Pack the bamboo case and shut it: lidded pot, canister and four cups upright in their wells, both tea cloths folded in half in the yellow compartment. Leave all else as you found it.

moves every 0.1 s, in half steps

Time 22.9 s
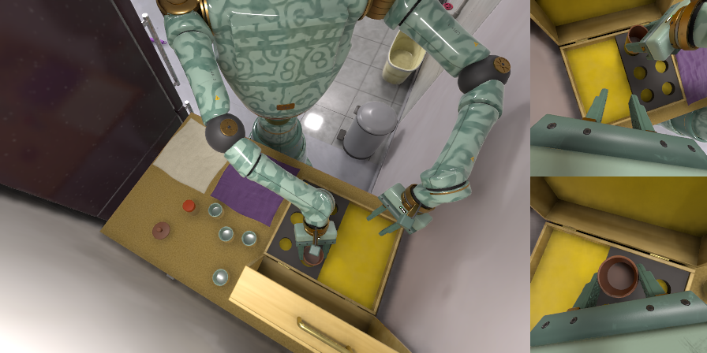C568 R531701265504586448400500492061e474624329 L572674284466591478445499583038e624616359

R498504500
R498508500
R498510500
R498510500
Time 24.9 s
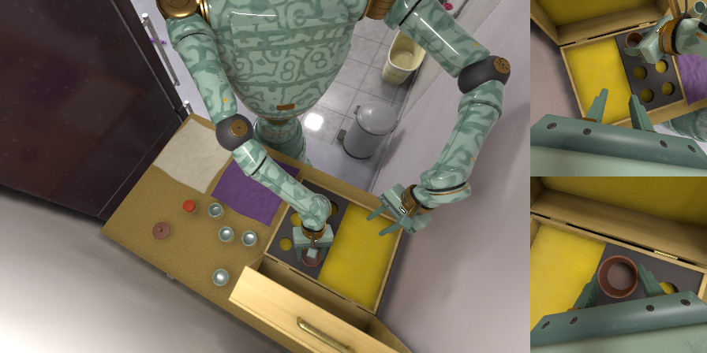C568 R530710264504586449400500492061e478630333 L572674284466591478445499583038e624616359

hold
hold
R498500500500500500511
hold
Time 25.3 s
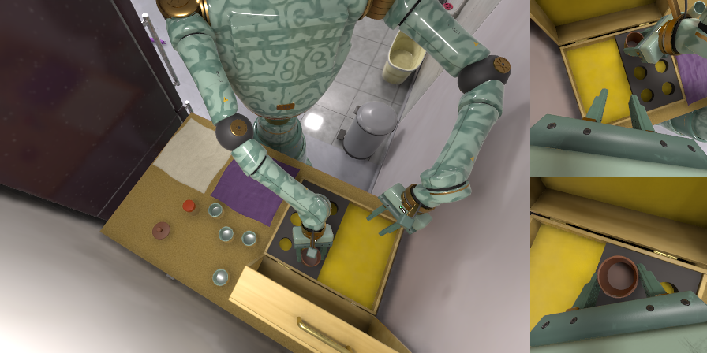C568 R530710264504586448400500492072e478630333 L572674284466591478445499583038e624616359

hold
hold
R500494502
R500476500
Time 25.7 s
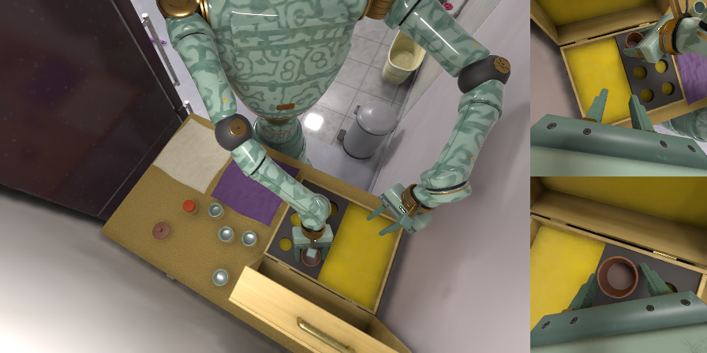C568 R530709264504586449400500492072e478630333 L572674284466591478445499583038e624616359

R494456501500502500500
R476436505500506500500
R453430510500512498500
R423452516502520498500
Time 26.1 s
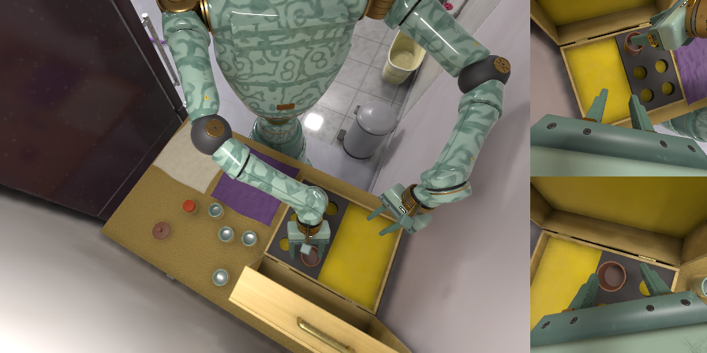C568 R523696266501586448400501499072e467620326 L572674284465591478445499583038e624616359

R399482523504526499500
R390496525505528497500
R390500525505528497500
R388500524504528499500e412492501
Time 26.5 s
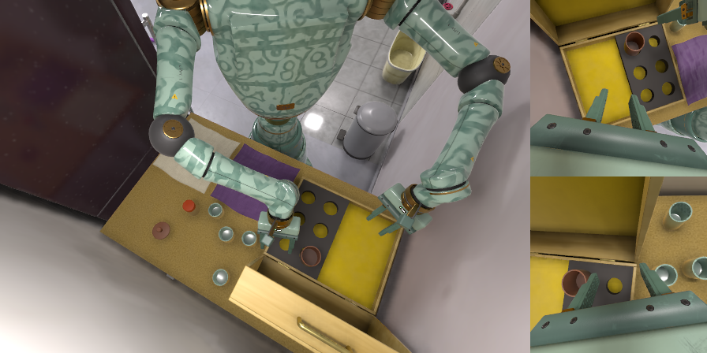C568 R503695270494587451401502516072e447615322 L572674284465591478445499583038e624616359

R388500526504528499500
R388500526504528499500
R388502526504528499467
R390502525504528499500
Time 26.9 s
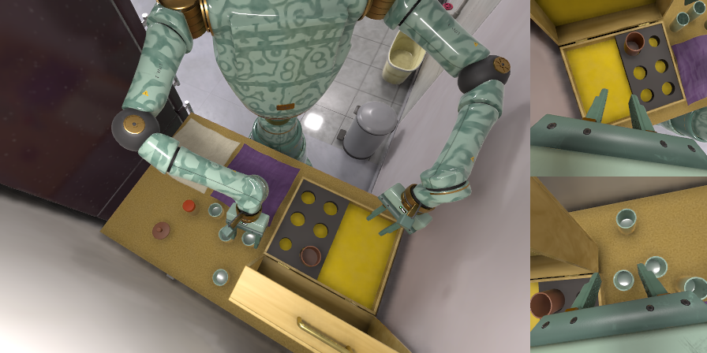C568 R476696277485589457408503539049e428613325 L572674284465591478445499583038e624616359

R390500527506528499500
R390500527506528499500
R390500527504530499500
R390500527504528499500
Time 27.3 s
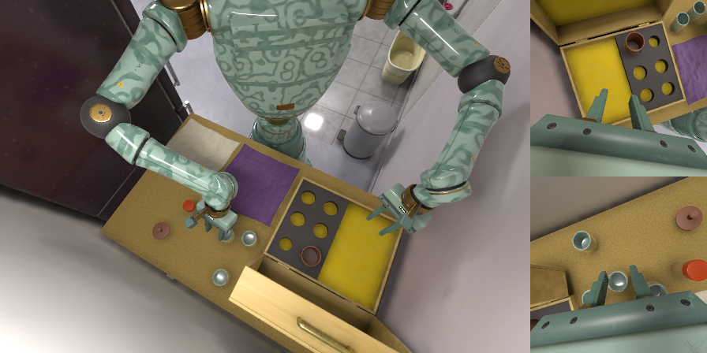C568 R452696283477591464418502558039e412610331 L572674284465591478445499583038e624616359

R390500527504528499500
R392500525504528499500
R392500525504528499500
R392500527504528499500
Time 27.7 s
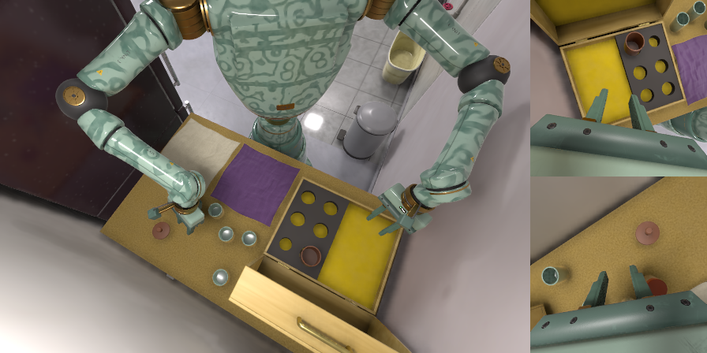C568 R428696289472592472432502573039e397608341 L572674284465591478445499583038e624616359

R394502528504526499500
R399512523504524499500
R411524515502522498500
R441534506
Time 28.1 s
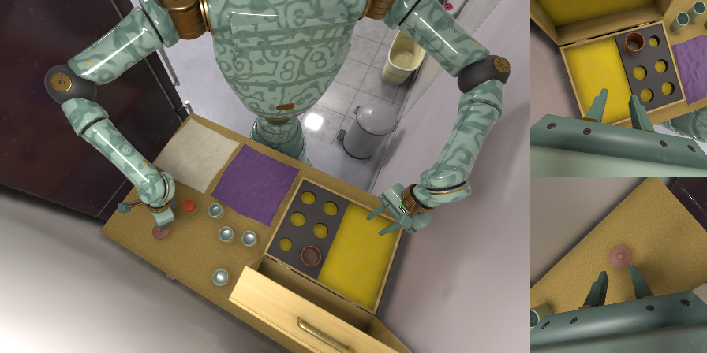C568 R408700293470593480445501584039e388608351 L572673284466591478445499583038e624616359

R472532498500504500500
R490518498
hold
hold
R502500500
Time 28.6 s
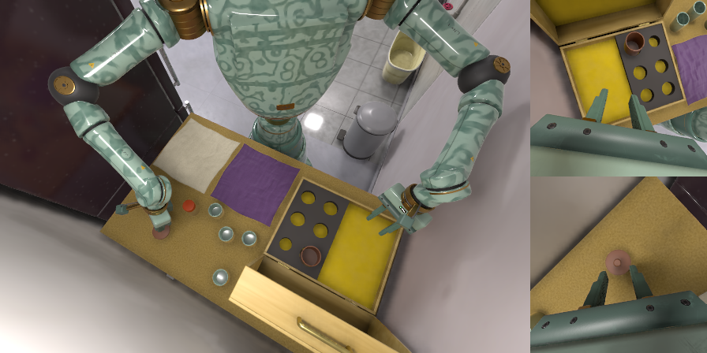C568 R406703293469593480446501584039e388610351 L572673284466591478445499583038e624616359

hold
R498508498
R493522494
R490538492502500500500
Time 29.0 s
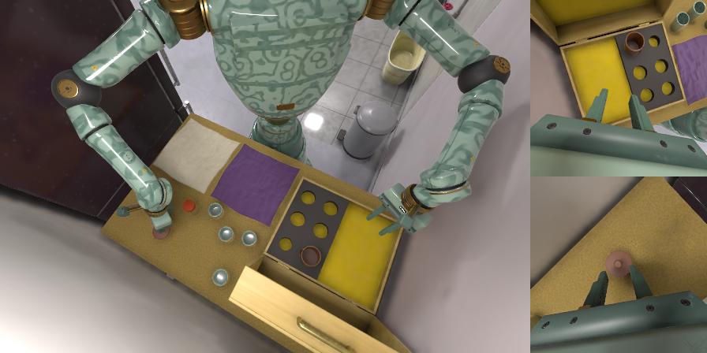C568 R405707291469593480446500584039e389611350 L572673284466591478445499583038e624616359

R486548489
R486546489
R490538492
R493522496
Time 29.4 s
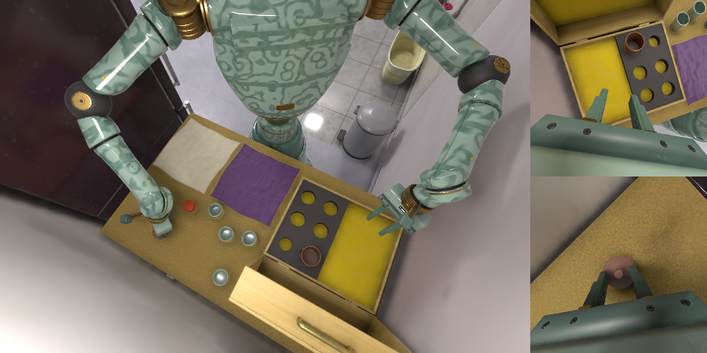C568 R402716289469593481446500584039e393617348 L572674284466591478445499583038e624616359

R498508500
hold
R500500500500500502470
hold
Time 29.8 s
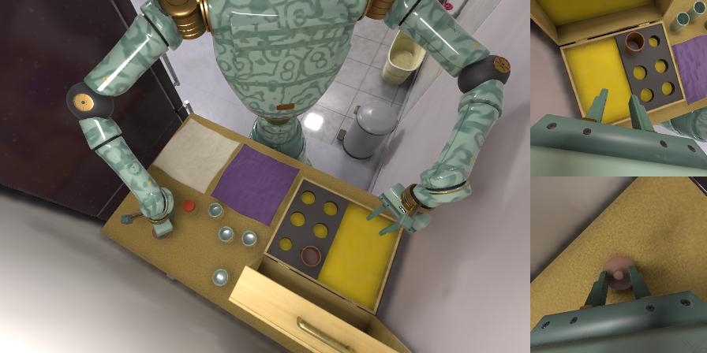C568 R402716289468593480446500584021e394618347 L572673284466591478445500583038e624616359

R500500502500500500500
R500502502
hold
hold
hold
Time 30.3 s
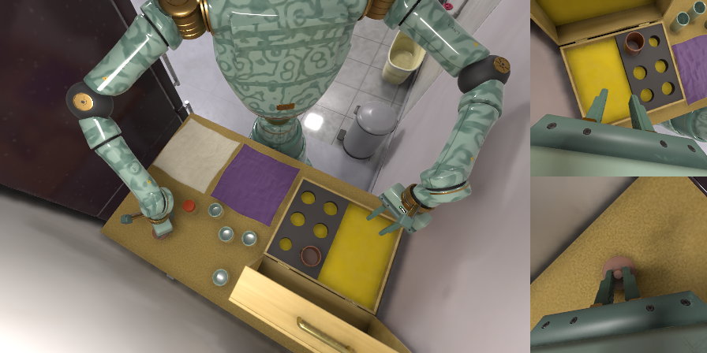C568 R402716289469593480446500584016e394617348 L572674284466591478445499583038e624616359

R503490505
R508472508
R518446512
R527420516
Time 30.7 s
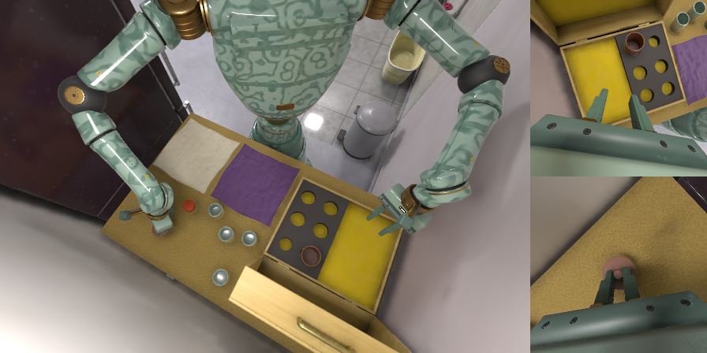C568 R405708291469593480446500584016e391614349 L572674284466591478445499583038e624616359

R539412517500498500500
R552416516500494500500
R572438508502486500500
R593468496502478500500
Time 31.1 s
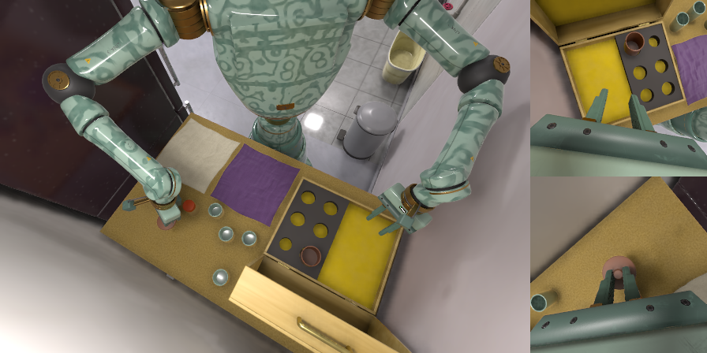C568 R418693293471593478439500580016e389606350 L572673284466591478445500583038e624616359

R605488486500472500500
R610496485500470500500
R609500487500470500500
R609500487500470500500
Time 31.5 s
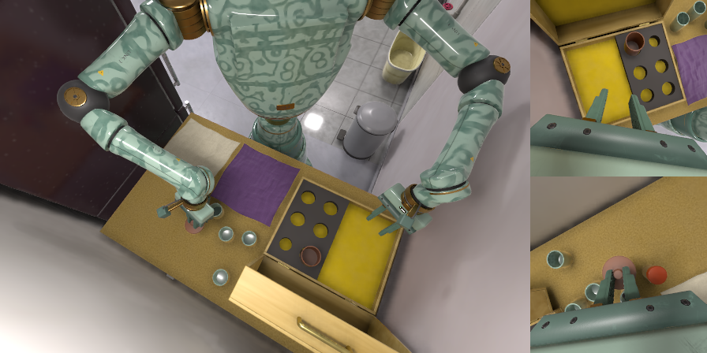C568 R442693290475593472424499564016e399607339 L572674284466591478445499583038e624616359

R607500487500470498500
R608498485500470498500
R608500483500470498500
R607500481498470498500
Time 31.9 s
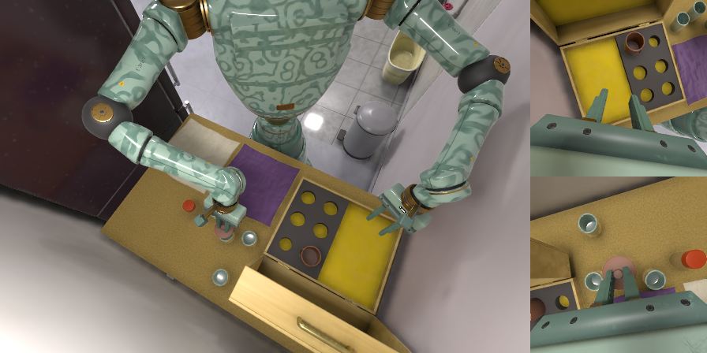C568 R465693286483593468411499546016e414609330 L572674284466591478445500583038e624616359

R605498478498470500500
R606498476500470500500
R606498472500468498500
R605500470500468498500
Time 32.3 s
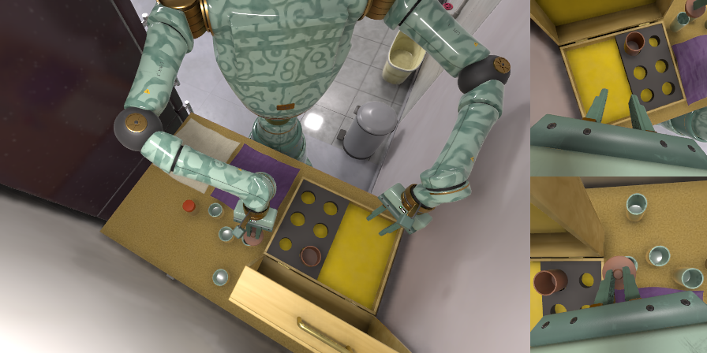C568 R488693280491593465403499524016e431611324 L572674284466591478445499583038e624616359

R601498467500468500500
R602498465498468500500
R602498463498470498500
R602500465500470498500
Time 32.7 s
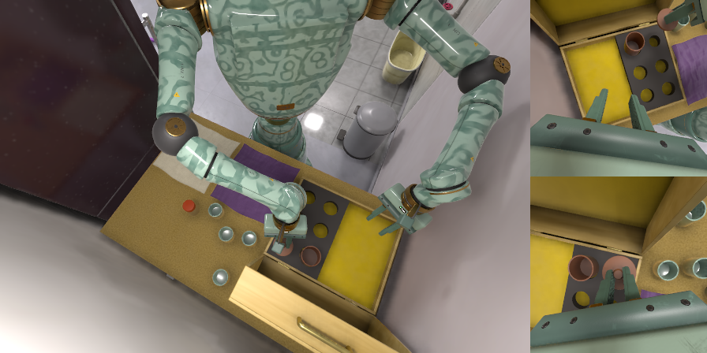C568 R511693271499593464400499501016e450613322 L572674284466591478445500583038e624616359

R600500465500468498500
R596500466498468500500
R573506473498476500500
R544516485498486498500
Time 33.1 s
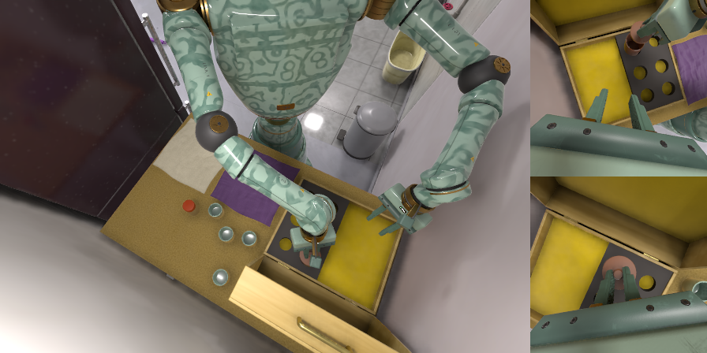C568 R529694265506593464402499481016e470617326 L572674284466591478445499583038e624616359

R518518494500494498500
R503508497500498500500
hold
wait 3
R500500500
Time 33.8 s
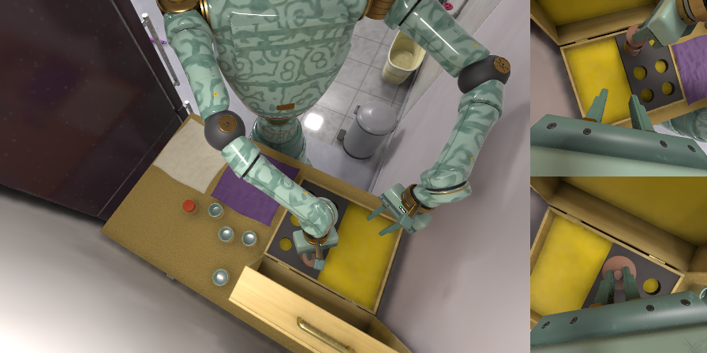C568 R530696264507593464402500479016e474620328 L572674284466591478445499583038e624616359

R500504500
R500508502
R500510502
R500510502
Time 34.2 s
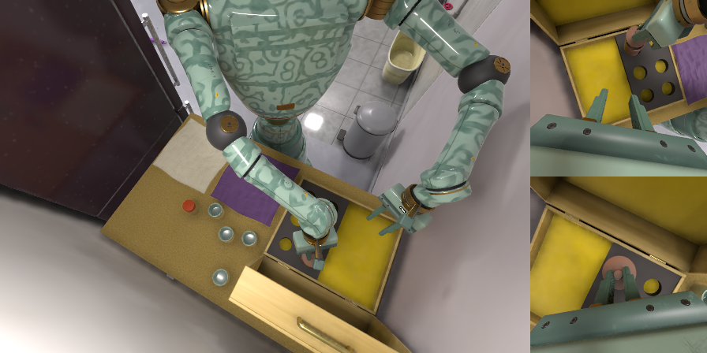C568 R530697264507593464402500479016e475621328 L572674284466591478445499583038e624616359

R500510502
R498512502
R498512502
R500510502
